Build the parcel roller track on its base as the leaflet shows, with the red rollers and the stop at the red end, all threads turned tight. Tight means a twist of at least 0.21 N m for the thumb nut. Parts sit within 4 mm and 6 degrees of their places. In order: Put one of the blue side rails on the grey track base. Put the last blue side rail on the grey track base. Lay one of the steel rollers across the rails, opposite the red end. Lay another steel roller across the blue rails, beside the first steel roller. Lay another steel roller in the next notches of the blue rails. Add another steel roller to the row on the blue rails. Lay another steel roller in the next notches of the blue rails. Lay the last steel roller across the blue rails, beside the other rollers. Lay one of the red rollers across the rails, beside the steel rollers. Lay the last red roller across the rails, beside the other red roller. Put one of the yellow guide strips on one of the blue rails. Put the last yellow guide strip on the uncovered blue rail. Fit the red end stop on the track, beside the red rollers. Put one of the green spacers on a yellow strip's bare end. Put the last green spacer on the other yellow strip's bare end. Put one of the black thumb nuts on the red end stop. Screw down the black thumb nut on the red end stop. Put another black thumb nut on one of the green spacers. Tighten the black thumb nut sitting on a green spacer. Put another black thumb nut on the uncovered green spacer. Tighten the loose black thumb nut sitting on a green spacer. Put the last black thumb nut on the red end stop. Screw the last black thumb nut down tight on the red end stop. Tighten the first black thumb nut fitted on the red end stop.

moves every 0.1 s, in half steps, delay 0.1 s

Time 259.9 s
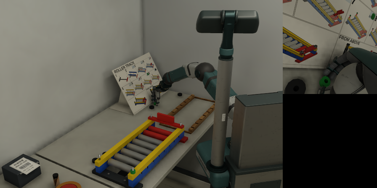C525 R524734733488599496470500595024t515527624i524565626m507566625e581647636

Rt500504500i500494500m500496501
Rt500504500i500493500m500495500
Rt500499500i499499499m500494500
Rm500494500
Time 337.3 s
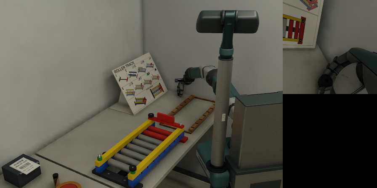C525 R567734764485599507496493600026t515525625i524567626m507566626e598661649

Rt501513497i499495499m499495498
Rt501516495i499492498m499493497
R500496500t501515496
R500476500t501515496i499491498m500492498
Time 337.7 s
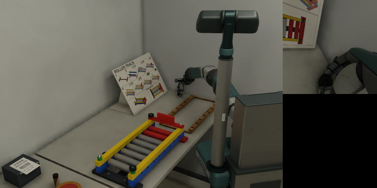C525 R567734764485599507496493600024t515527624i524567625m506565625e598661649

R498450495
R490428480500498500500
R480418462500496500500m500493497
R468424441498494499500
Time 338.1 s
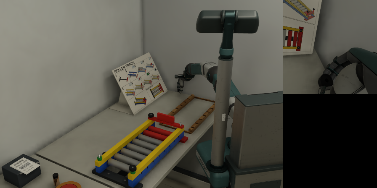C525 R566724762485599507496492600023t515527624i524566626m506565625e598654646

R459442423498490499500
R451462413500488500500
R448476405500488500500
R446486404498488499500
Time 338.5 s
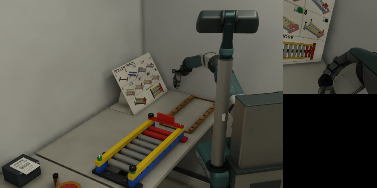C525 R558711747485599506489492599023t515527624i524566626m507565625e596635634

R444492403498486499500
R444496403498486499500
R444494403498486499500
R442494402498486499500
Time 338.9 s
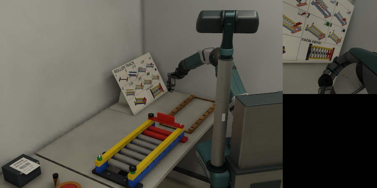C525 R546709725484599505479492597023t515527624i524566626m507565625e594623621

R442494402498484499500
R442494402500484500500
R442494402500482500500
R442494402498482499500
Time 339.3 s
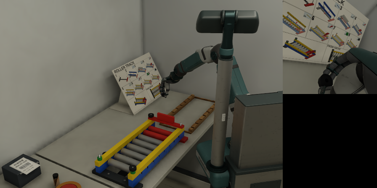C525 R534708704484599503467492594023t515527624i524566626m507565625e593615610

R442494402498482499500
R443494400499482502500
R443494400500480500500
R443494400498478499500
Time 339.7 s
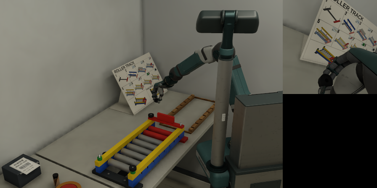C525 R522706683484599500454492589023t515527624i524566626m507565625e593611599

R442494402498478499500
R441492401499478502500
R441492399499478502500
R444494398498478499500
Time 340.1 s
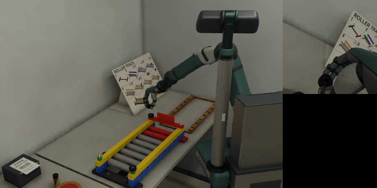C525 R510705662484599498440492580023t515527624i524566626m507565625e593608591

R441494399498478499500
R441494399498478499500
R441494399500476500500
R444494398499476502500
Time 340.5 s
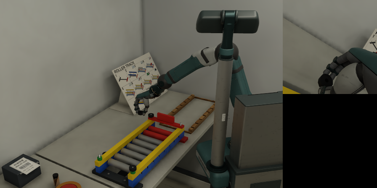C525 R498704641485599494427493568023t515527624i524566626m507565625e592607585

R444494398499478502500
R442494398499478502500
R442494398500476500500
R442494398498476499500
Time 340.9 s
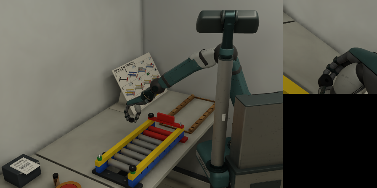C525 R486702619486599492417492555023t515527624i524566626m507565625e589607581

R444494398498478499500
R444492398499478502500
R444494398499480502500
R446494399499480502500
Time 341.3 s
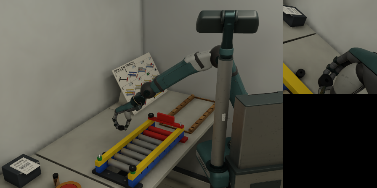C525 R474701598488599490408493539023t515527624i524566626m507565625e583609577

R446496399500480500500
R448498405500482500500
R451500411499484502500
R458506416499486502500
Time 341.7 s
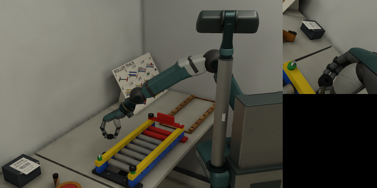C525 R462700577490599488403493525023t515527624i524566626m507565625e575612573

R461512424500488500500
R470522442500490500500
R481528460499494502500
R492518481
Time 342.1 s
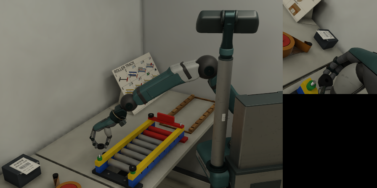C525 R454703562491599487401493515023t515527624i524566626m507565625e568617569

hold
R501500498500500500500
hold
hold
R500502500498502499500
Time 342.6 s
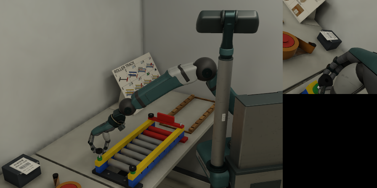C525 R453706559491599487401493514023t515527624i524566626m507565625e566618568

R502506501496504500500
R501510503
R499510502
R500512500
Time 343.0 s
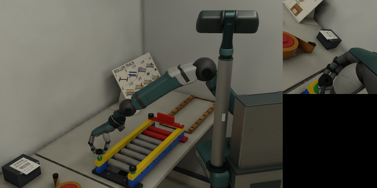C525 R453707559490598485402493516023t515527624i524566626m507565625e565618568

R500510500
R502506501
hold
hold
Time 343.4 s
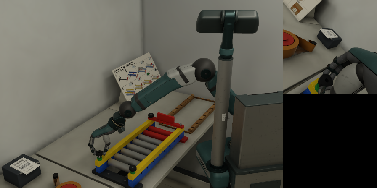C525 R452709559490598485402493516023t515527624i524566626m507565625e565619568

R502504501498502499500
R502508501497504501500
R502508501
R502504501
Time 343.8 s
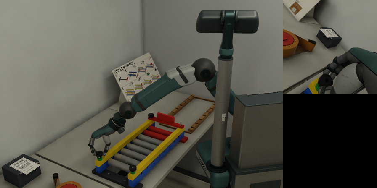C525 R453710559490598484402493518023t515528624i524566626m507565625e564619568

R503502499t503514497i498490497
hold
hold
Rt501507498i499495499m500496499
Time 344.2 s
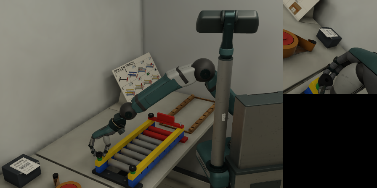C525 R452710559490598484402492518023t515528624i524567626m507565625e564619568

Rt499500500i501500500m500499500
Rt500498500i500502500m500502500
Rt500496500i500504500m500504500
Rt500492500i499508500m500508500
R500500500m500508500
Ri500504500m500505500
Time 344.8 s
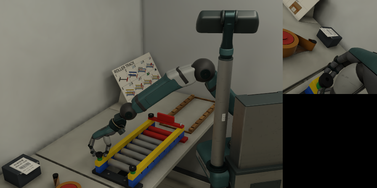C525 R453711559490598484402493518035t515522624i524573626m507572626e564619568

Ri500500499m500501500
hold
hold
R500498500503496499500
R499498497508490497500
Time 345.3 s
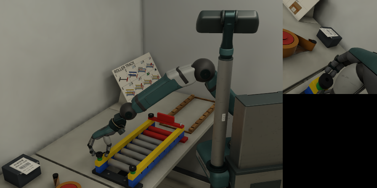C525 R453711559490598484402493518040t515519624i524574625m507574625e564619568

R497498496512484493500
R497500496518478491500
R499498497517478492500
R499498497514480493500
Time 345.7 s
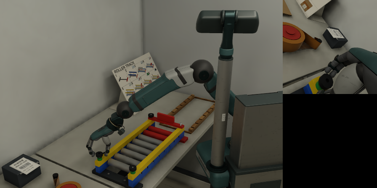C525 R452711559497600494400497504040t515519624i524574625m507574625e563620568

R494498484509486495500
R484500464501494498500
R496500461496498498500
R527500480
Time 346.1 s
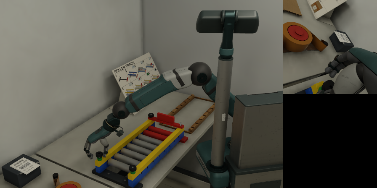C525 R451711554500600498400500495040t515519624i524574625m507574625e560622566

R538498522502502501500
R519498571508502502500
R488502576509500500500
R464502543m499494498
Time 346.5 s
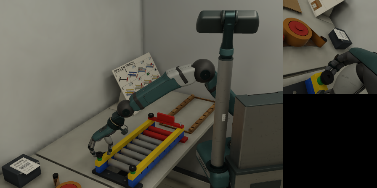C525 R455710561499600501400499496044t515519624i525579625m507577626e564619567

R462500487498500499500i499496500m499499499
R481500433491500500500i500499500
R512500428491500500500
R540500462t504504500
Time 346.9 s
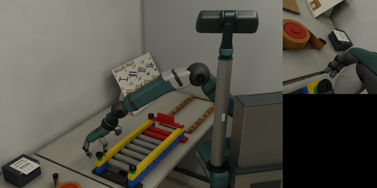C525 R450710556500600499400500496043t513516624i524574625m506574625e559623567

R541500517502500501500
R519498568508500502500
R488500576509500500500m500497500
R463502545i499497500m500494500
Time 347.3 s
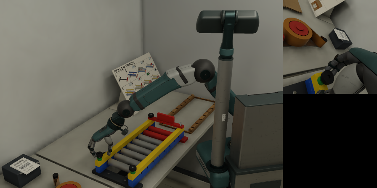C525 R455710561499600501400499495044t515519624i525579625m506577625e564619567

R461500488498500499500i499496500m500498500
R481500432491500500500
R514498427491500500500m500501500
R540500462m500501500
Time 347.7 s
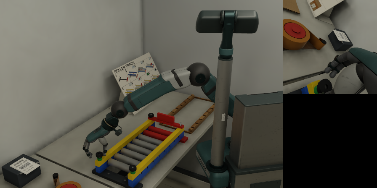C525 R450710556500600499400500495042t513516625i524574625m506574625e559623567

R539500516500500500500
R519498568508500502500
R488500576509500500500
R463502545i499497500m499494499
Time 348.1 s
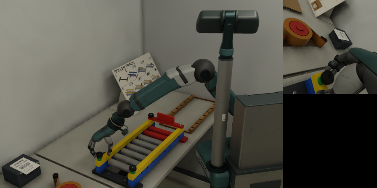C525 R455710561499600502400499495044t515519624i525579626m507577626e564619567

R461500488498500499500i499496500m500498500
R481500432491500500500i500499500
R514498427491500500500
R540500462
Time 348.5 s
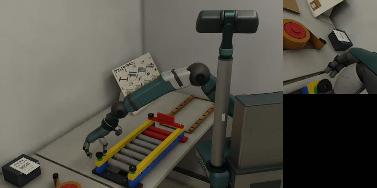C525 R450711556500600499400500495042t513516625i524574626m506574625e559623567

R539502516502500501500
R519500568508500502500i500501500
R488500576509502500500
R463500545
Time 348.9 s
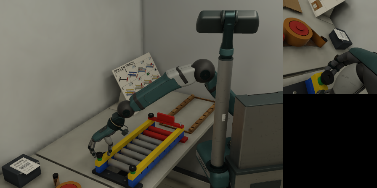C525 R455711561499600502400499495043t515519624i525579626m507576626e564619567

R462500487498500499500i499496499
R483502432492500498500
R512498428491500500500
R538498461
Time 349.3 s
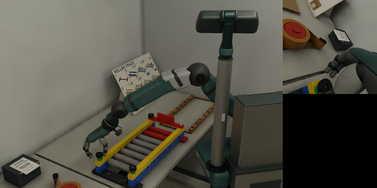C525 R450711556500600499400500496042t513517625i524574625m506574625e559623567

R539500516502500501500
R520500569509500500500
R488502576509500500500
R463502545
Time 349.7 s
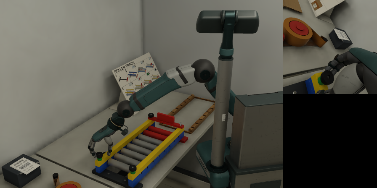C525 R455711561499600501400499495044t515519624i525579625m507576626e564619567

R463500489498500499500
R483500432492500498500
R513498426491500500500
R538498461
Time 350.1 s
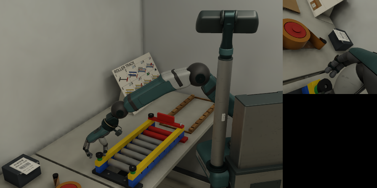C525 R450711556500600499400500495042t513517625i524574625m506574625e559623567

R539500516502500501500
R519500568508500502500
R488502576509502500500
R465502546
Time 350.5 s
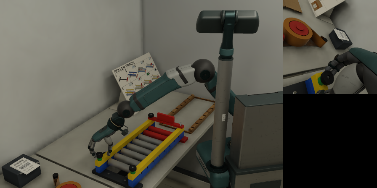C525 R455711561499600501400499495043t515519624i525579625m507576626e564619567

R463500489498500499500
R481500432492500498500
R513498426491500500500
R538500461
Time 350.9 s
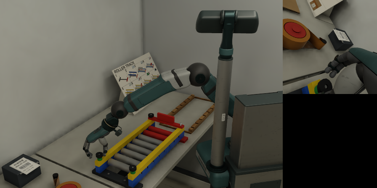C525 R450711556500600499400500496042t513517625i524574625m506574625e559623567

R539500516502500501500
R519500568509500500500
R488500576509500500500
R465500546
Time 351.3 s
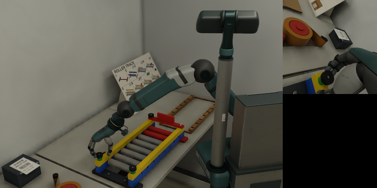C525 R455711561499600501400499495043t515519624i525579625m507576626e564620567

R469500501
R497502468496500500500
R516500466
R513498482
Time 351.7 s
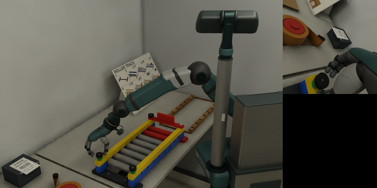C525 R452711560500600501400500496040t515519624i524574625m506574625e560622568

hold
hold
hold
hold
R489500477496500498500
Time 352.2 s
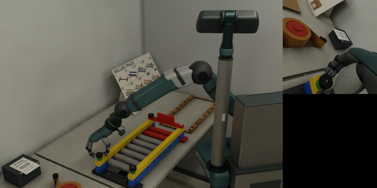C525 R452711559499600500400499495040t515519624i524574625m506574625e561621567

R485500457494500499500
R509500467
R538498498
R531496546504500500500
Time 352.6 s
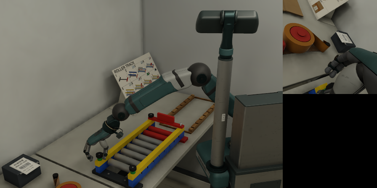C525 R452711553500600498400500496040t515519624i524574625m506574625e561622565

R504498581511500501500
R474502565
R460500519i499496500
R471500458496500500500
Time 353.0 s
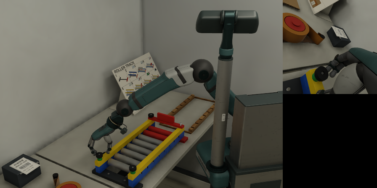C525 R453711564499600502400499496041t515519624i524576625m506575626e562621569

R496502423489500499500
R527498442
R542500487
R530500545504500500500
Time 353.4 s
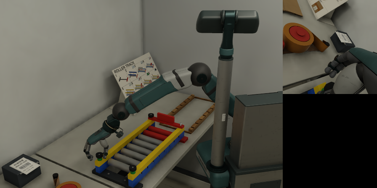C525 R452711553500600498400500496041t515519624i524574625m506574625e561622566

R504500580511500501500
R475502563
R459500521
R470500460496500500500
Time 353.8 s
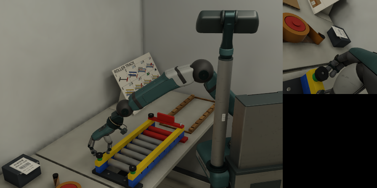C525 R453711564499600502400499495041t515519624i524576625m506574626e562621569

R497500421489500499500
R528498440
R542500487
R530500545504500500500
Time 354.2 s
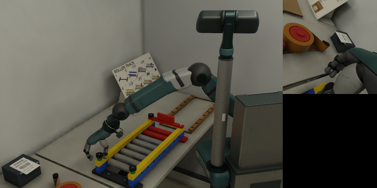C525 R452711553500600498400500495041t515518624i524575625m506574625e561622565

R504500580511500501500
R475502563
R459500521
R470500460496500500500
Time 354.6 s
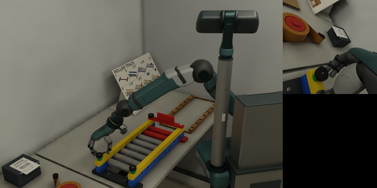C525 R453711564499600502400500495041t515519624i524576625m506574626e562621569

R497500421489500499500
R528498440
R544500486
R530500545504500500500
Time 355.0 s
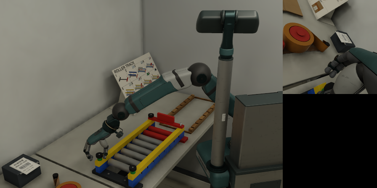C525 R452711553500600498400500495041t515518624i524575625m506574625e561622565

R504500581511500501500
R475502563
R460500519
R470500460496500500500
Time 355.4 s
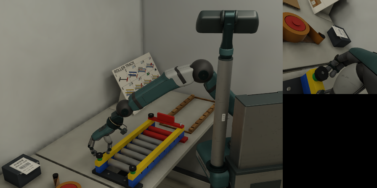C525 R453711564500600502400500495041t515519624i524576625m506574626e562621569

R496500423489500499500
R528498440
R543500485
R530500545504500502500
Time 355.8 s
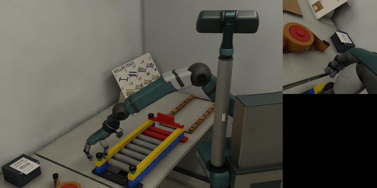C525 R452711553500600498400500495041t515518624i524575625m506574625e561622565

R504500581511500501500
R475502563
R460500523
R470500461494502499500
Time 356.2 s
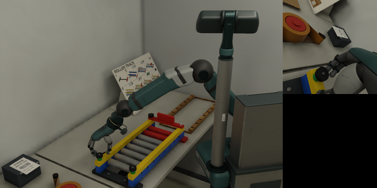C525 R453711564500600502400500495041t515519624i524576625m506575626e562621569

R496500420489500499500
R528498440493500501500
R544500486
R531500546504500500500
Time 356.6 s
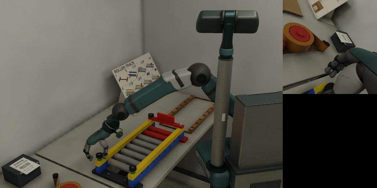C525 R452712553500600498400500496041t515518624i524575625m506574625e561622566

R504500581511500501500
R474502565
R458500522
R471500462496500500500
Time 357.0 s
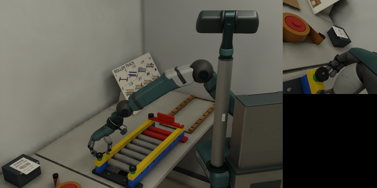C525 R453711564499600502400500496041t515519624i524576625m507575626e562621569

R496500423491500500500
R528498440493500501500
R543500485
R530498545504500500500
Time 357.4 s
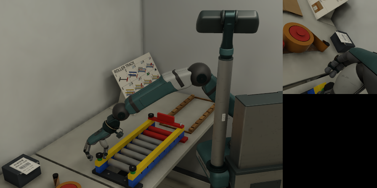C525 R452712553500600498400499495041t515518624i524575625m506574625e561622566

R504498581509500500500
R476502564507500499500
R459502521
R470500460494500499500
